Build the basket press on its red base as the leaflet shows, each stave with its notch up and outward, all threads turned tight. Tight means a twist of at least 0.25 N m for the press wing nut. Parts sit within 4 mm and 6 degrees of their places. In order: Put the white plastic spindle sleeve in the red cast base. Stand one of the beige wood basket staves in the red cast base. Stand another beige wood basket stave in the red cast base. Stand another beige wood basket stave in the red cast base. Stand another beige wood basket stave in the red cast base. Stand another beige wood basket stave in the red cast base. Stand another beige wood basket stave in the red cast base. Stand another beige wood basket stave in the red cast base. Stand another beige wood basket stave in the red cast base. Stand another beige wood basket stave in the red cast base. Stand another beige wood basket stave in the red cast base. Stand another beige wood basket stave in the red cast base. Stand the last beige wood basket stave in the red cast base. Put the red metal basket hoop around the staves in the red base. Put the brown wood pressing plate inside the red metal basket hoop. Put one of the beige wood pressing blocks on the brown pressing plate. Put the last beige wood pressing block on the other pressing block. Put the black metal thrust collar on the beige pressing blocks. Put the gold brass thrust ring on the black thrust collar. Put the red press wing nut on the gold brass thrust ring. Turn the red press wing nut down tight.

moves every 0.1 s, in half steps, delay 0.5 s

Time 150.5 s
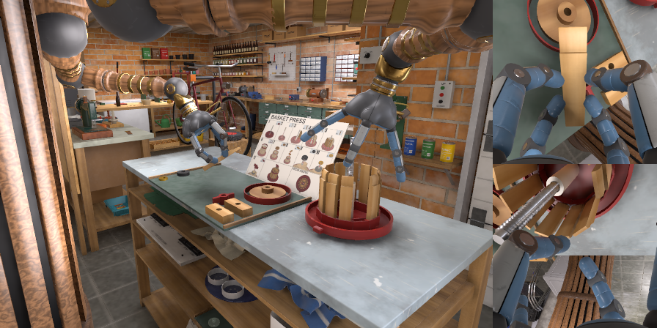C515 R567543458469594517465505407027t500477679i639500664m500523679r366500667e570476344 L483564526558578476556440443039t500530677i529496676m503471676r472502677e339498566

R424462584554428478500i503500497 L570442458516522470500
R416490594552430474500 L548460472512514480500
R408506600550432470500 L524480486506506488500
R408512596548436468500
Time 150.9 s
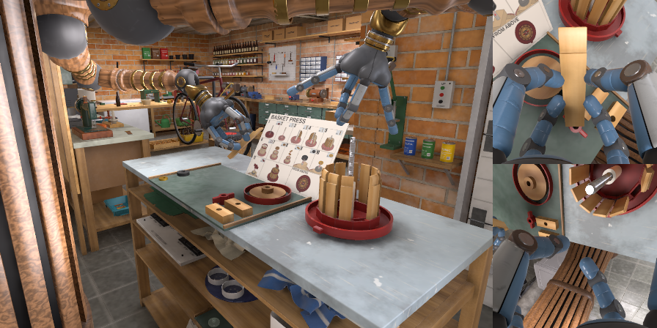C515 R559523468467590530498531405027t500477679i643500660m500524679r355500659e570475344 L502551516569567472528439426039t500529677i529496676m503471676r472502677e355501571

R422512578540448472500 L496498498
R444510556530464478500
R472506528518482488500
R490502506
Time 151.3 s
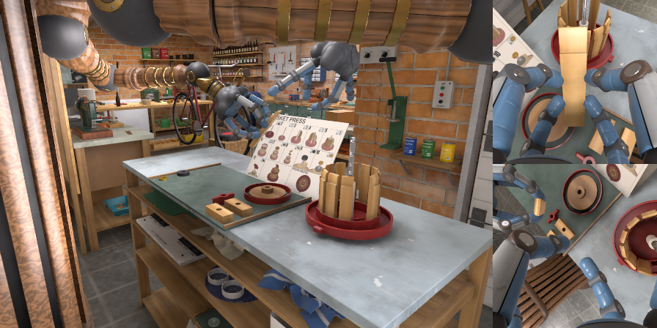C515 R542519488464582545553557437027t500477679i646500658m500524679r354500658e572488356 L514542509575559469510444418039t500530677i529496676m503471676r472502677e365502573

R500498498502500500500
hold
R498500498
R492508502
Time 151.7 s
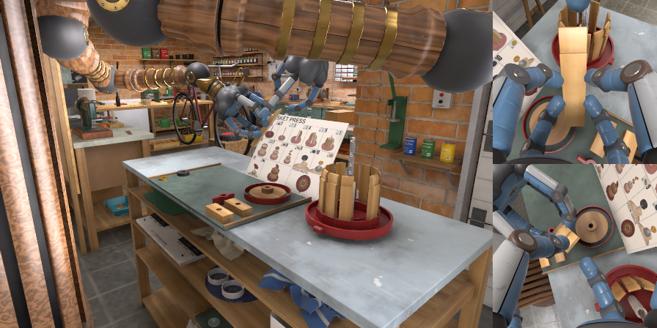C515 R529521502463577552576557469027t500477679i646500658m500524679r354500658e572495366 L513541509575558469510443418039t500530677i529496676m503471676r472502677e365503573

R486518508
R476532512502500502500
R468544514t500503500m500498500
R470542510t500502499m500498499
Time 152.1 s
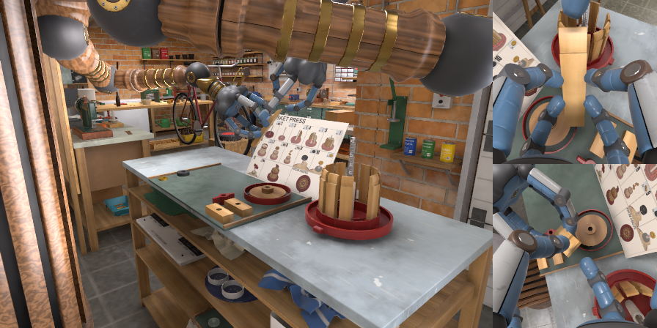C515 R529521501463577552576557469027t500477679i646500658m500524679r354500658e572495366 L514542509575558469510443418039t500530677i529496676m503471676r472502677e365503573

R478530506t500506497i496500504m500492496r504500503
R488514500t500504500i501500500m500496500r499500500
R496504498
Rt500502502
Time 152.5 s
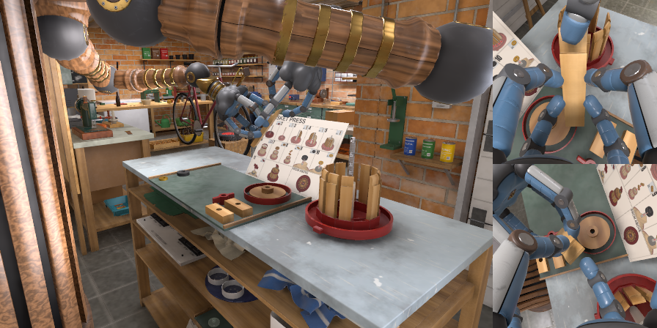C515 R525528504462576552576558470027t500477679i646500658m500523679r354500658e571499368 L513542509575558469510443418039t500530677i529496676m503471676r472502677e365503573

Rt500504501m500497501
R498498498t500505500m500496500 Lt501490495i487514494m487512494
Rt500503500m500495500 Lt501490495
Rt500502499 Lt501490496
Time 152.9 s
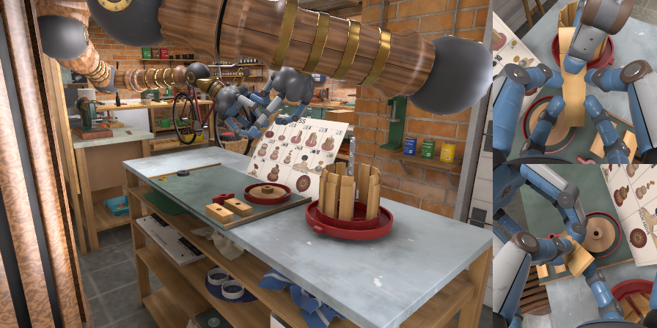C515 R522532505463576553576558470017t500482679i645500658m500519678r355500658e571502369 L513541509575558469510443418039t500530677i529496676m503471676r472502677e365503573

Rt500506496i499500501m500492495r502500502 Lt501490496
Rt500511493i495500504m500486491r507500506 Lt501490496
Rt500514492i491500507m500482488 Lt501492496i490505496m496509496r509496496
Ri491500507r508500506 Lt500497499i497504499m497503499r503497499
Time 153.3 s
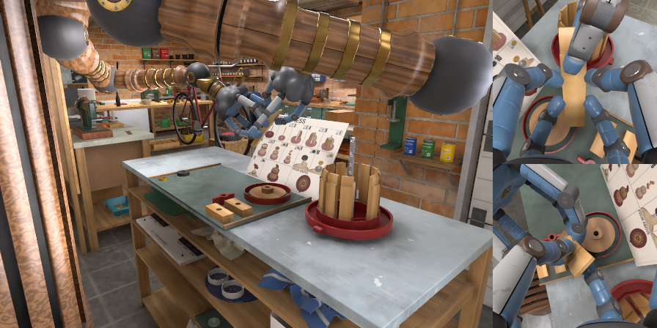C515 R522532506463576553576558470011t500485680i645500658m500516679r354500657e571502369 L514542509575558469510443418039t500530677i529496677m503471676r472502677e365503573

Ri492500506r508500506 Lt500501500i501500500m500499500r499500500
Ri492500506r508500506 Lm499498500r498499500
Ri492500505r508500505 Lt500502500i502501500m499498500r498499500
Ri492500505r508500505 L498498498t500502500i502501500m499498500r497499500
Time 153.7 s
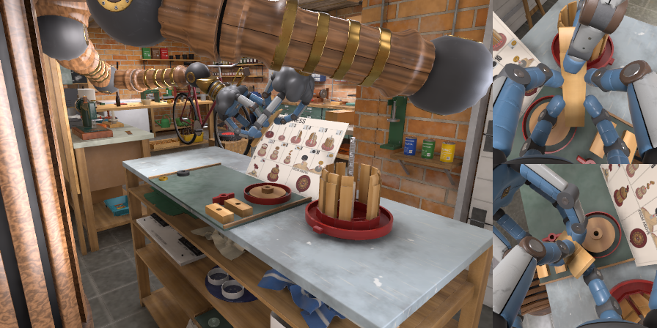C515 R522532506463576553576558470008t500487678i639500663m500515678r360500662e571502369 L513541509575558469510443418039t500530677i529496677m504471676r472503676e365503573

Ri492500505r508500505 Lt500506499i506502500m498494500r493498500
Ri492500505r508500505 Lt500510500i511504501m497489501r488498501
Rr509500505 Lt500510501m497490502r490498502
Lt500506502m498494502
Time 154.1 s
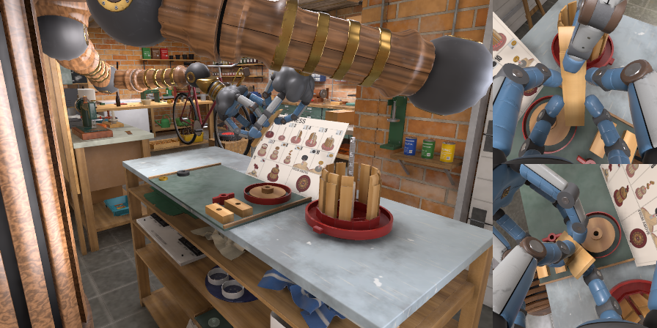C515 R522532506463576553576558470008t500487678i631500669m500515678r368500668e571502369 L513542509575558469510443418044t500532678i531495677m504469677r470503677e365503573

Lt500502501i502501501
Rr504500502 L498498498
R504498496498504502500 L496498500t500503500i503501501m499497500r496499500
R534498488486518514500 L482494510498496508500t500508500i509501500m499491500r491499500
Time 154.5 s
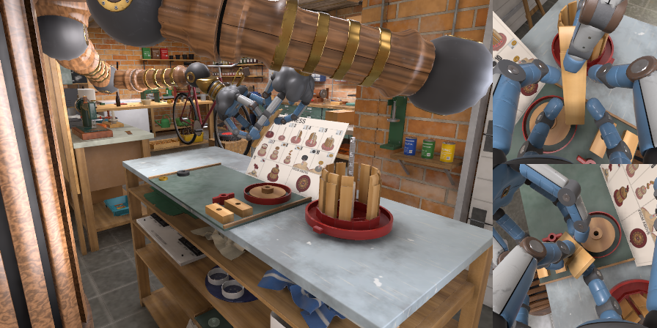C515 R522532505463576553576558470008t500487678i622500675m500515678r377500674e571502369 L513541509575558469510443418062t500541678i540498678m501460677r460501678e365503573

R568498482474536526500 L472500522494490518500t500514500i514500500m500486500r486500500
R584498478462552534500 L492544530488478538500t500517500i518500500m500482500r482500500
R586496478454560540500 L522590532484466556500t500518500i519500500m500481500r481500500
R590494478450566540500 L536606536486456564500t500518500i519500500m500481500r481500500
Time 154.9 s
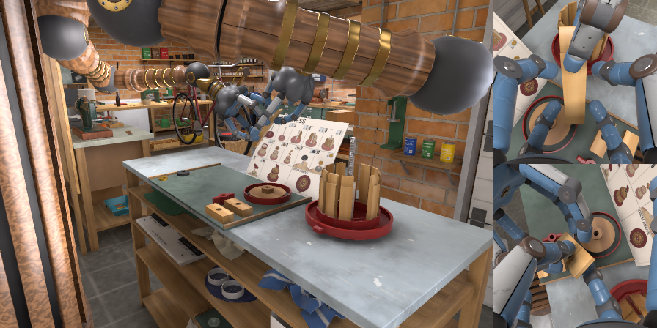C515 R523532505463577552575558468008t500487678i621500676m500515678r383500677e571501369 L513541509575558469510443418066t500544679i543499679m500457679r457500679e365502573

R590494476450568538500 L534604538490452564500t500518500i519500500m500481500r481500500
R586494472450568534500 L526596536496448562500t500518500i519500500m500481500r481500500
R582492468450568530500 L518588534502446558500t500518500i519500500m500481500r481500500
R582490468450570528500 L514586530506444554500t500518500i519500500m500481500r481500500
